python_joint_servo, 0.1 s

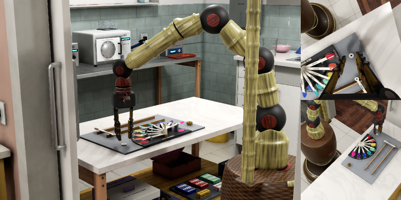R joints -38 12 24 87 0 56 60, 491 361 59, 0 0 -100, 37 93 0, 35. Torso joints 32. Camera -992 1401 648, 76 -61 -24, -63 -78 -1
arm.servo_j([-0.662, 0.212, 0.426, 1.526, 0.002, 0.970, 1.042])
arm.gripper.move(0.035)
torso.move(0.032)

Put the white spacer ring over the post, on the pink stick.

arm.servo_j([-0.662, 0.226, 0.435, 1.523, 0.003, 0.950, 1.043])
